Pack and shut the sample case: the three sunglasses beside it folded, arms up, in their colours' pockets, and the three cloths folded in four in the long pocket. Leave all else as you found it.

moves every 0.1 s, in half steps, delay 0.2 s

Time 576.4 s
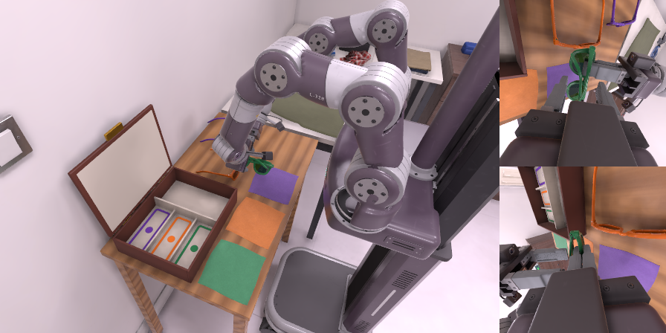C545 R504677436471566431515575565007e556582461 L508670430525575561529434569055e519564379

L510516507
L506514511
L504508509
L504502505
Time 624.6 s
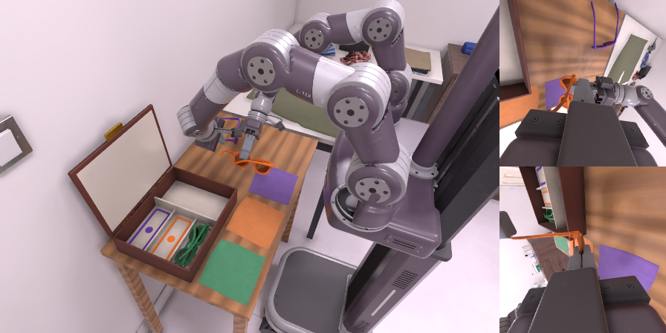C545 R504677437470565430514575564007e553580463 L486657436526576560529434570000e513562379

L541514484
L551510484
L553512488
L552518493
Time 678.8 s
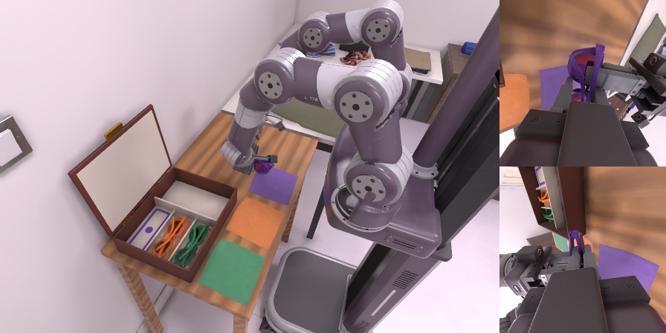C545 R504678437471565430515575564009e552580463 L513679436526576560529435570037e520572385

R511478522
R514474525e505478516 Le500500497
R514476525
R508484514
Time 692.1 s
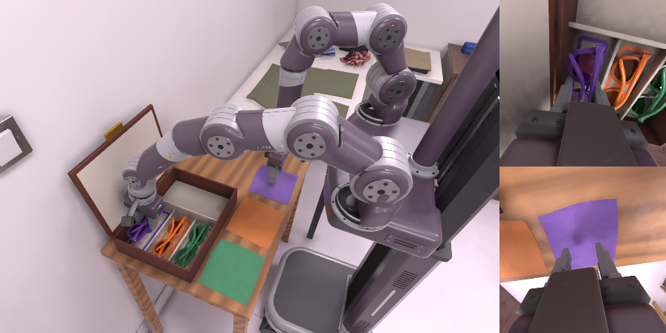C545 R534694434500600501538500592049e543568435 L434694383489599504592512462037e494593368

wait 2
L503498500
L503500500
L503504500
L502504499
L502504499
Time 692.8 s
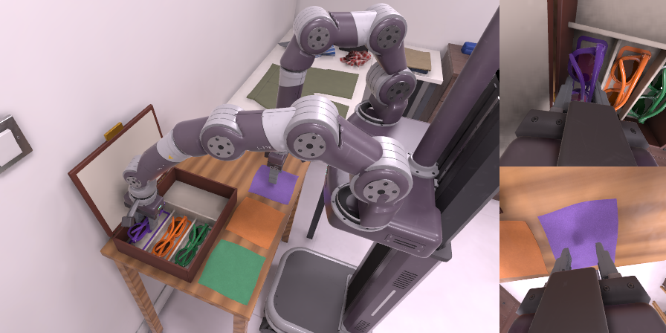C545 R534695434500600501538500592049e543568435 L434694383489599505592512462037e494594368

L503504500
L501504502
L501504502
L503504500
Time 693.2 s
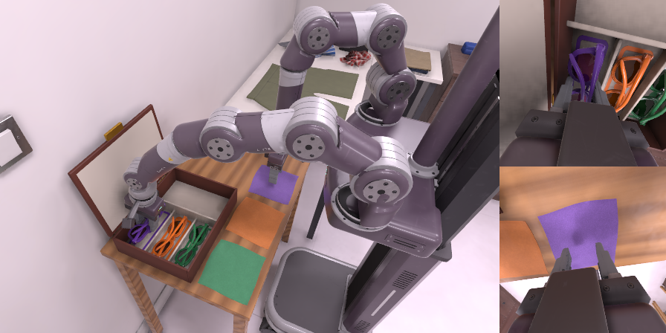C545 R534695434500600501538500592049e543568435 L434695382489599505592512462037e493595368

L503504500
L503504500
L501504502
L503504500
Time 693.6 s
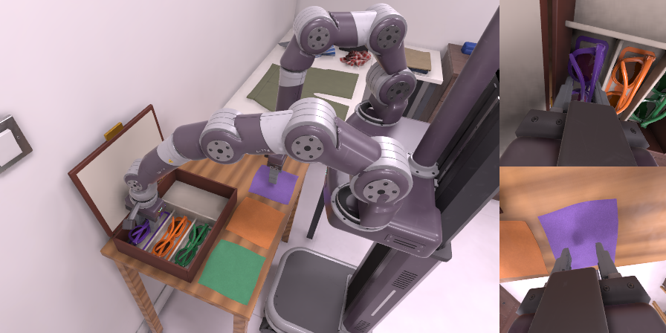C545 R534694434500600501538500592049e543568435 L434697383489599505592512462037e493596368

L503504500
L502504499
L500504500
L501502502
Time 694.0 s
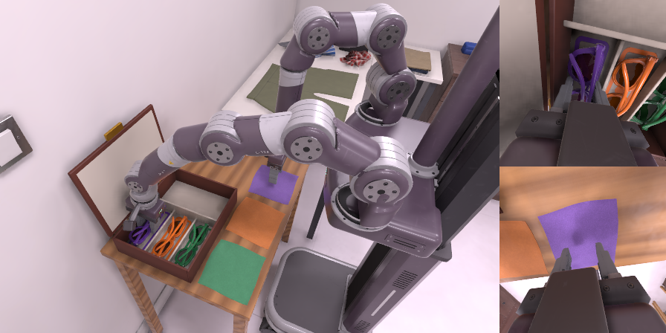C545 R534694434500600501538500592049e543568435 L434698383489599505592512462037e493597368

L503504500
L503504500
L503504500
L503504500
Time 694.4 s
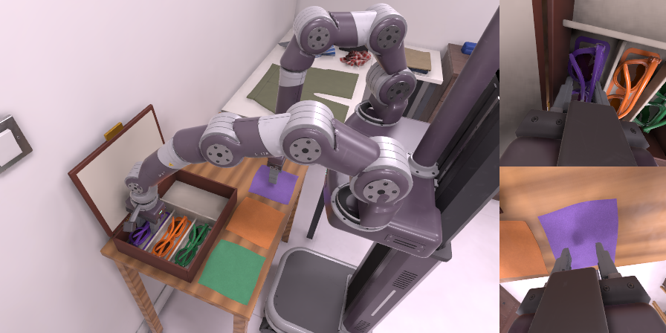C545 R534694434500600501538500592049e543568435 L433699383489599505592512462037e493599368

L503504500
L500504500
L501504502
L503498500
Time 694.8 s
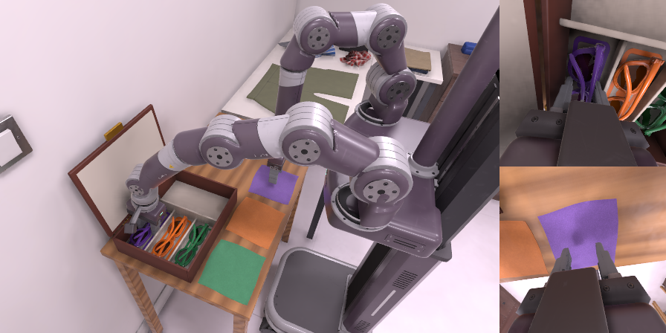C545 R534694434500600501538500592049e543568435 L434701383489599505592512462037e493600368

hold
hold
hold
hold
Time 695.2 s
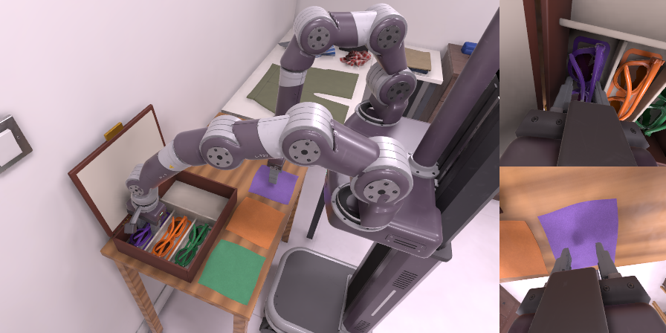C545 R534695434500600501538500592049e543568435 L434701383489599505592512462037e493600368

hold
hold
L503498500500500500504
hold
hold
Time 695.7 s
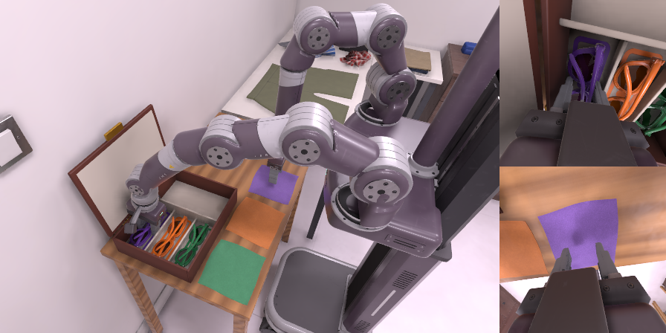C545 R534694434500600501538500592049e543568435 L434701383489599505592512462038e493600368

hold
hold
L502492499
L502484499
L501472502
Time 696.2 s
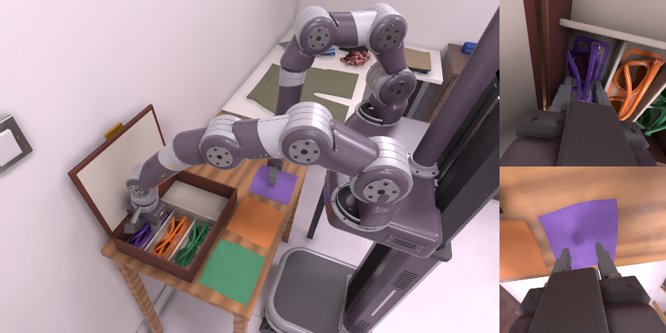C545 R534695434500600501538500592049e543568435 L434701383489599505592512462041e493600368

L503468500
L504466499
L504466499
L504464499
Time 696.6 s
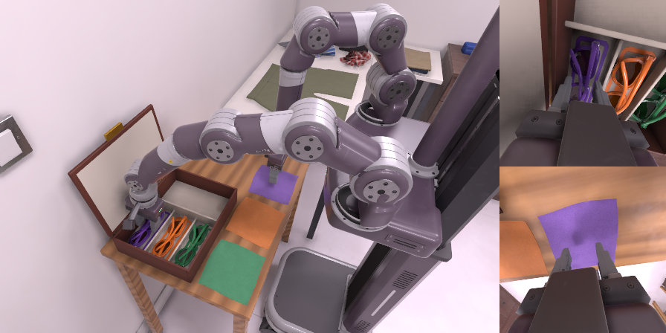C545 R534694434500600501538500592049e543568435 L434696382488599505592512462041e493596368

L507466500
L512466499
L513468498
L512474499
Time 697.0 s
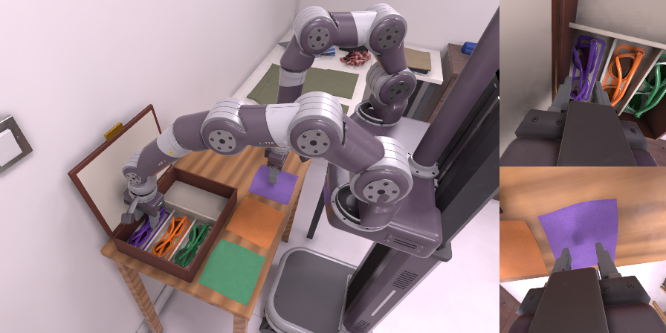C545 R534695434500600501538499592049e543568435 L435689382488599505592512462041e494590367

L509482498
L506490501
L503494500
hold
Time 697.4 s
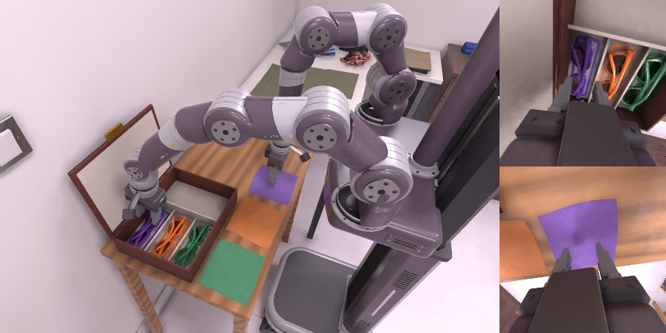C545 R534694434500600501538500592049e543568435 L436685382488599505592512462041e496584367

hold
R503500500 L516488501
R503502500 L530476500500500500503
R503504500 L548464501
R503506500 L564458502
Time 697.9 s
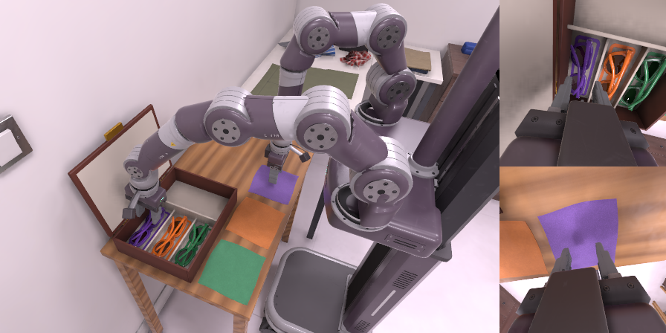C545 R534695434500600501538499592049e543568435 L437684382489599505592512462041e496583367

R503506500 L572462503500500497500
R501506502 L578472504499500496500
R501506502 L580480507498500494500
R503506500 L582484509498500494503
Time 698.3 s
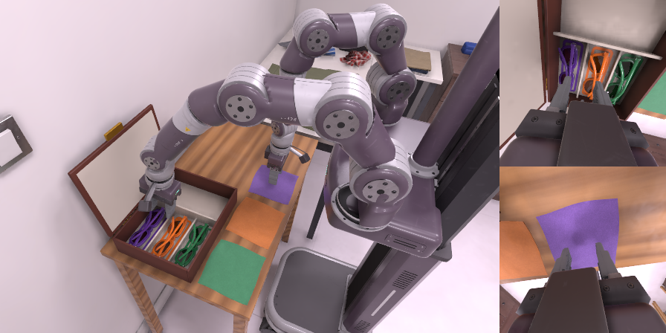C545 R534696434500600501538499592049e543570435 L449676382488599505592513462044e503570367

R502506499 L583486510498502494500
R500506500 L584488512498502494500
R501506502 L584490512498500494500
R501506502 L582490513498500494500
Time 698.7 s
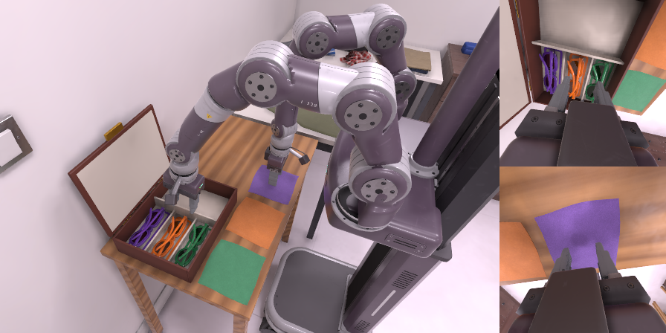C545 R534698434500600501538500592049e543571435 L465673384491600504592509462047e512561369

R502506499 L582492516498500494500
R502506499 L583494518498500494500
R502506499 L583494518498500494500
R501506502498502501500 L582494519498500494503
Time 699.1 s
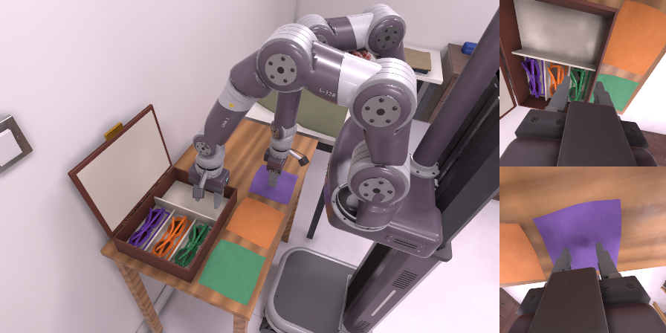C545 R534699434500600501538499592049e542573435 L482671387495600502592506461047e520555371

R501506502 L581496522498500494500
R501506502 L578498521498500494500
R502504499 L566498518
R502502499 L548498514499500496500
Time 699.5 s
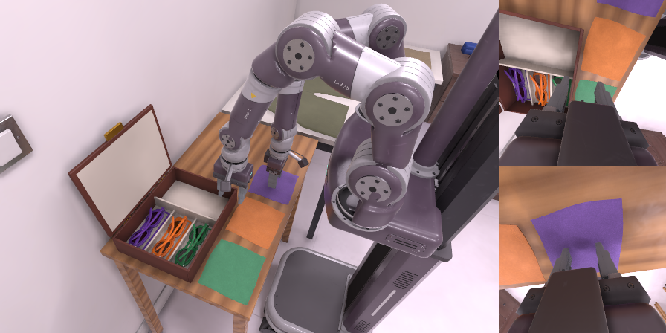C545 R534701434500600500539500592049e543574435 L498670391498600501592502462050e528551374

L528498507
hold
hold
hold
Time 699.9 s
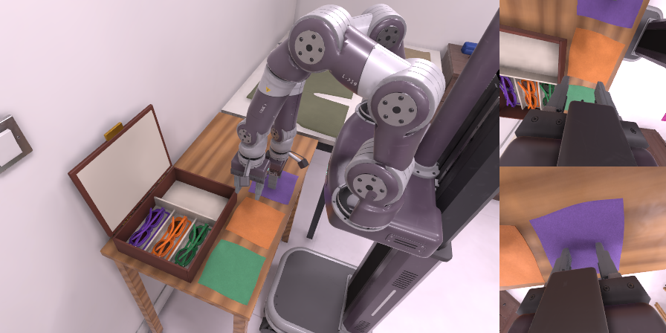C545 R534702434500600500539500592049e543575435 L508670394500600499592500462050e532550376

R502500499
R502502499
R503504500
R503504500
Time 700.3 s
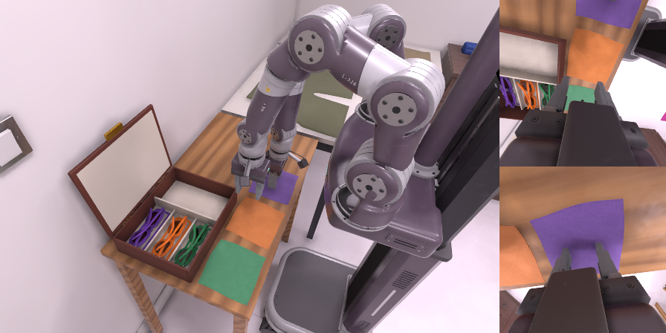C545 R534702434500600500539500592049e543575435 L508670394500600500592499462050e532550376

R503504500
hold
R500502500
R500504500
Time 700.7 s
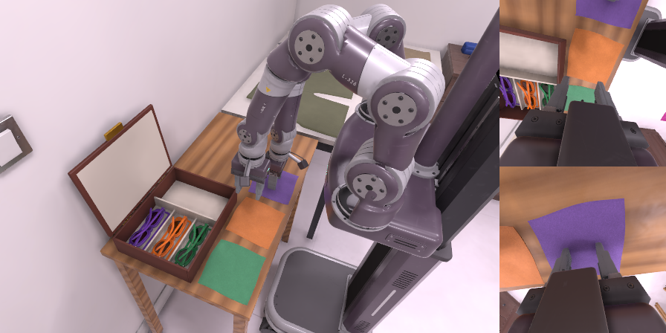C545 R534703434500600500539500592049e543577435 L508670394501600500592499462050e532550376

R502504499500500500496
R502504499
hold
hold
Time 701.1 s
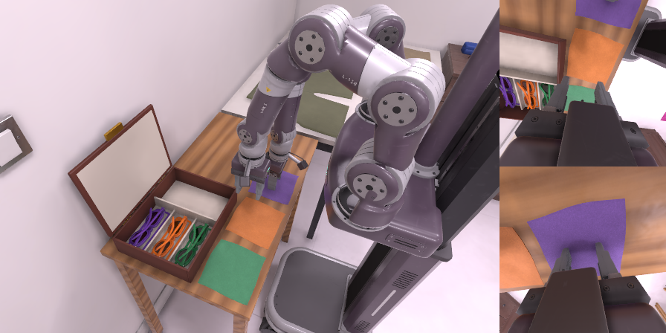C545 R534703434500600500539500592045e543577435 L508670394500600500592499462050e532550376

R502504499500500500495
hold
hold
R503502500
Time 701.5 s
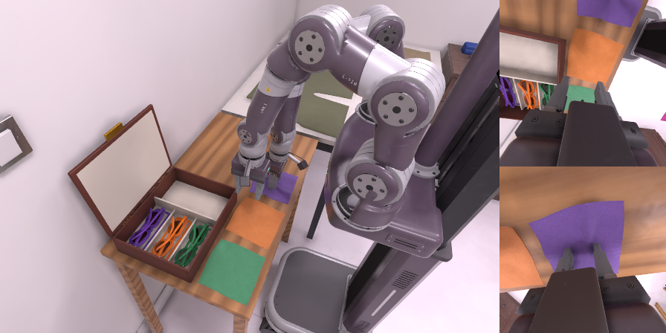C545 R534703434500600500539500592040e543577435 L508670394500600500592499462050e532550376

R500502500500500500495
hold
hold
hold
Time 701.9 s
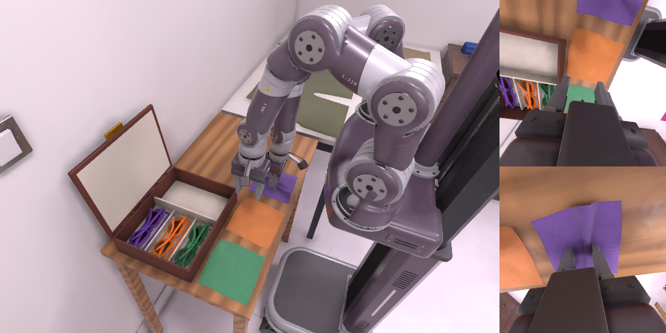C545 R534703434500600500539500592035e542577435 L508670394501600500592499462050e532550376

R502502499500500500495
hold
hold
hold
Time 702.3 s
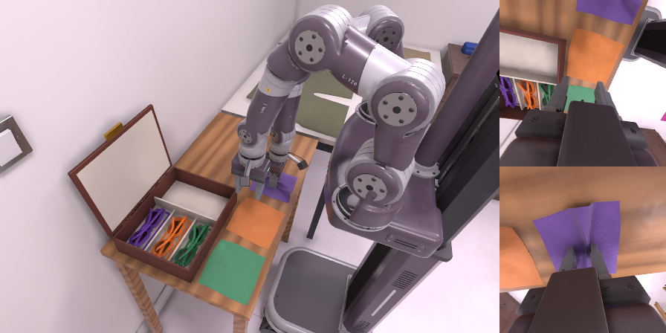C545 R534703434500600500539500592030e542577435 L508670394500600500592499462050e532550376

R500504500500500500495
hold
R503502500
hold
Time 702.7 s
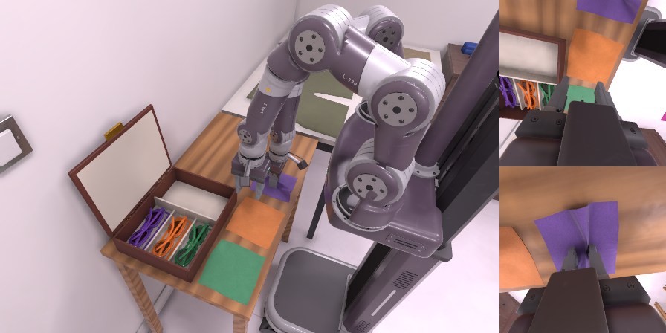C545 R534703434500600500539500592025e542577435 L508670394500600500592499462050e532550376

R503502500500500500495
hold
hold
R500504500
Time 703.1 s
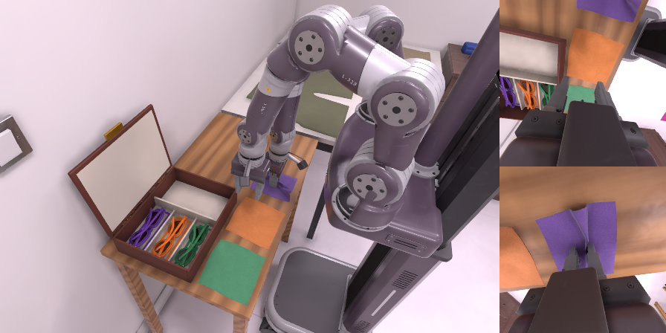C545 R534703434500600500539500592020e542577435 L508670394501600500592499462050e532550376

R500504500500500500495
hold
R503502500
hold
R503504500501500502495
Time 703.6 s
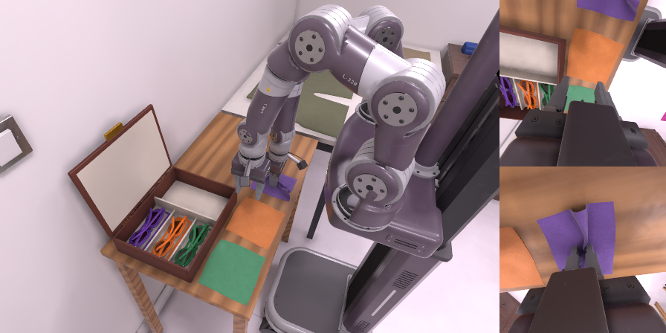C545 R534703434500600500539500592015e542577435 L508670394500600500592499462050e532550376

hold
R503502500
hold
R503504500500500500497
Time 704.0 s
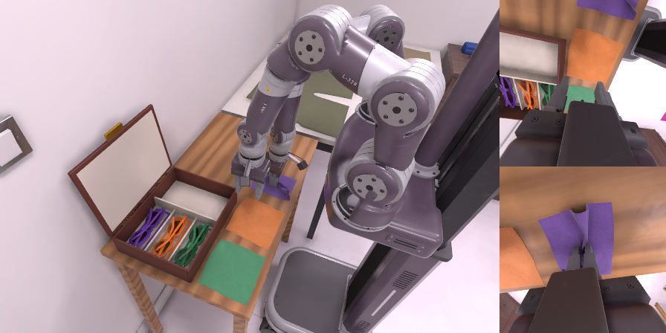C545 R534703434500600500539500592010e542577435 L508670394500600500592499462050e532550376

hold
R503502500
hold
R503504500500500500495
hold
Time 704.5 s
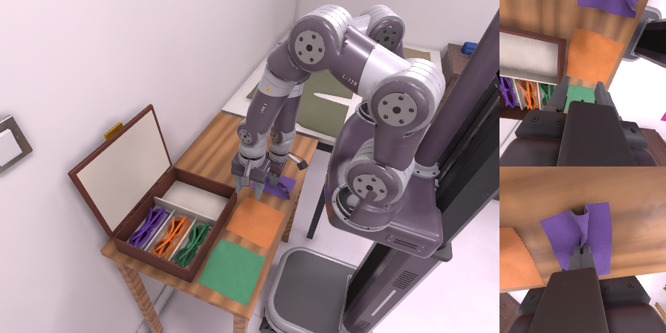C545 R534703434500600500539500592004e543577435 L508670394500600500592499462050e532550376

hold
R503502500
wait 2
R503496500
R503490500
R502482499
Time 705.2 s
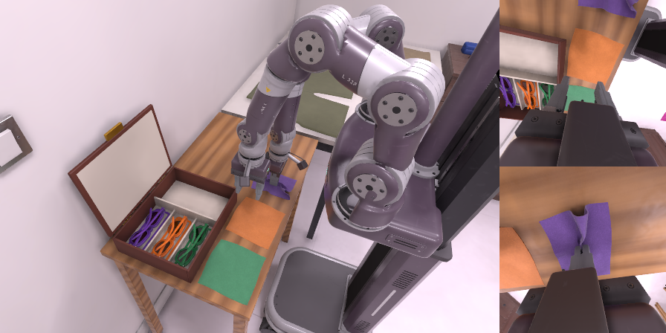C545 R534703434500600500539500592003e543577435 L508670394501600500592499462050e532550376

R502476499500498500500
R502474499
R503474500
R503474500
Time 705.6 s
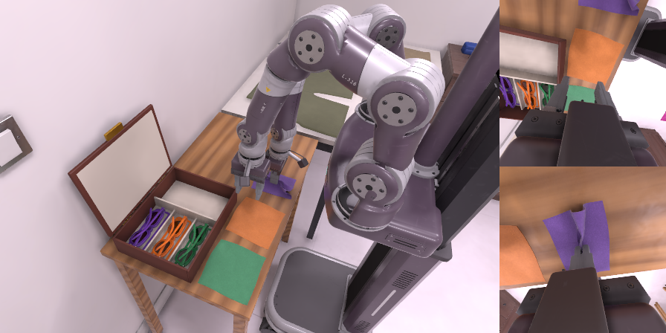C545 R534700434500600500539500592003e543574435 L508670394501600500592499462050e532550376

R502472499
R502472499
R502474499
R503474500
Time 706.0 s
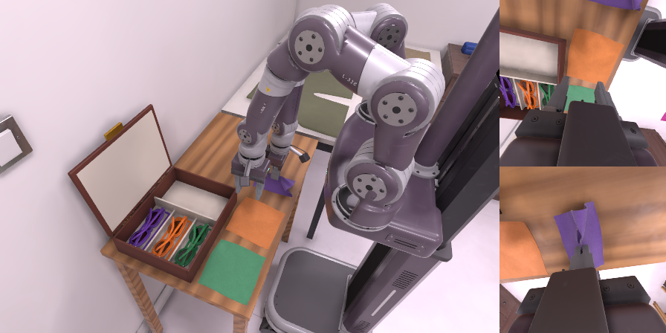C545 R534695434500600500538500592003e543568435 L508670394501600500592499462050e532550376

R503476500
R500480500
R500484500
hold
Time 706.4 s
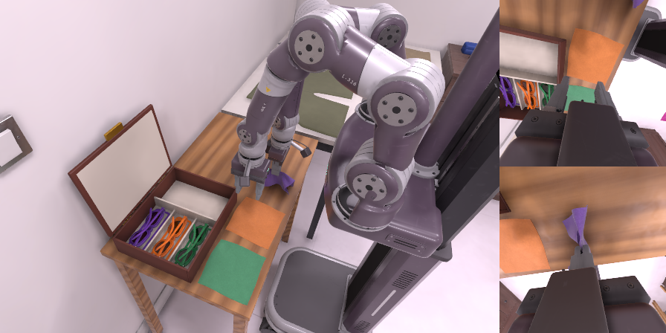C545 R534689434500600500538500592003e543563435 L508670394501600500592499462050e532550376

hold
hold
hold
hold
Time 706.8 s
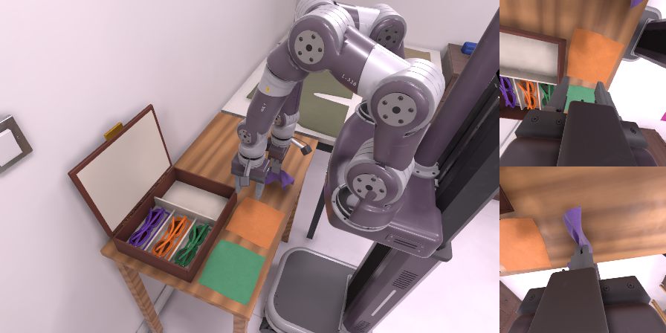C545 R534687434500600500538500592003e543561435 L508670394501600500592499462050e532550376

hold
hold
hold
hold
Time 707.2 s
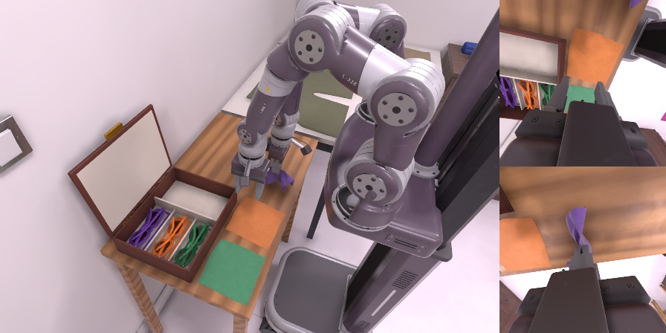C545 R534687434500600500538500592003e543561435 L508670394501600500592499462050e532550376

hold
hold
hold
hold
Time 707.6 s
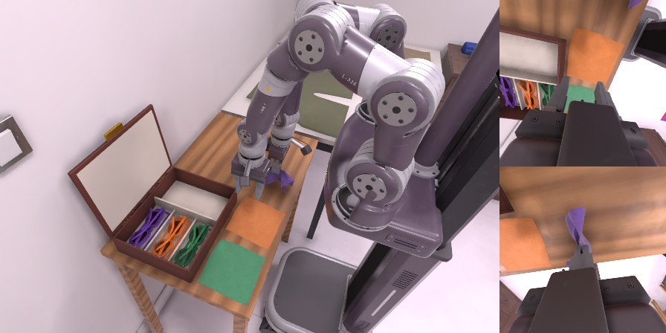C545 R534687434500600500538500592003e543561435 L508670394501600500592499462050e532550376

hold
hold
R502500499496500501500
R500502497492500503500
R500504497486500505500
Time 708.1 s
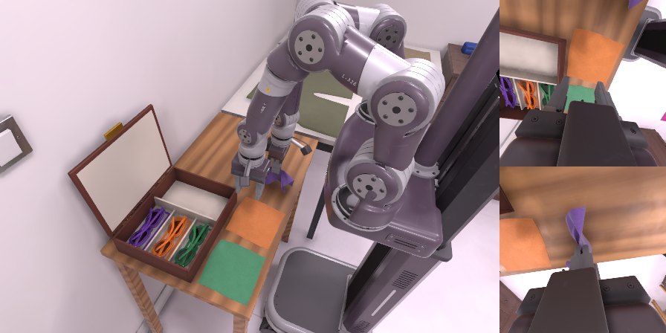C545 R534688434500600500538500592003e543561436 L508670394501600500592499462050e532550376

R502508499482500509500
R502508499480500510500
R502508499479500508500
R502510499480500507500
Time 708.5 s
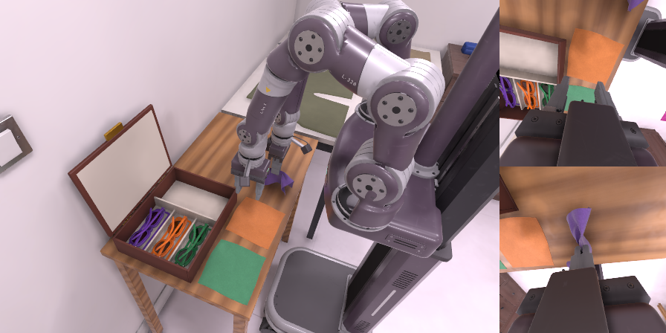C545 R533689434497600491538510592003e550564439 L508670394501600500592499462050e532550376

R502510499480500507500
R503510500480500510500
R505510504480500510500e517526530
R508510507479500508500e502522533
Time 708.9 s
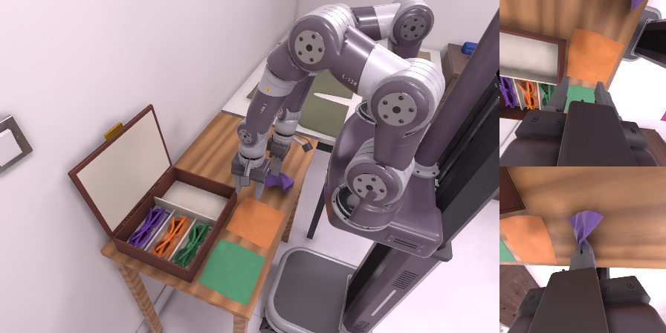C545 R533691433490596475537527589003e561571446 L508670394501600500592499462050e532550376

R506512508480500507500e499524536 Le500502500
R506512511482500509500e500526537
R508512511482500509500e497526540 Le498500501
R508512511479500508500e494528545 Le497500502
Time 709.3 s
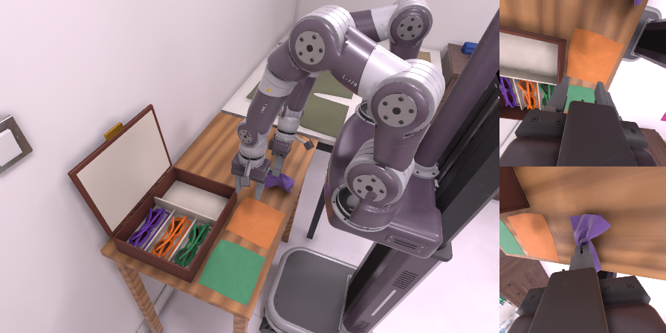C545 R534694434485591462535540584003e561575451 L508670394501600500592499462050e532550376

R508510511479500508500e493528548 Le495498504
R509510516483500508500e495528546
R510512517485500506500
R512512519485500506500
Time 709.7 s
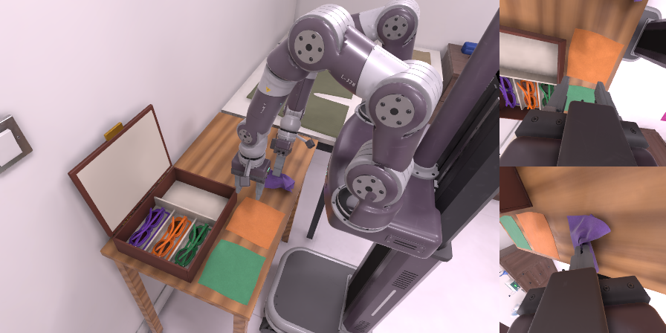C545 R535696437480584450532554577003e560580460 L508670394501600500592499462050e532550377

R510510520485502506500e501526544
R512510519486502505500
R512508519489500506500
R509506516491500504500
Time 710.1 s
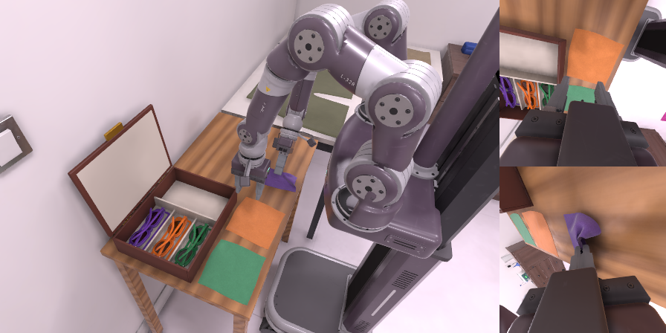C545 R536699441476577440530564571003e560586470 L508670394500600500592499462050e532550377

R507504510492500503500
R504502505
hold
R502498499
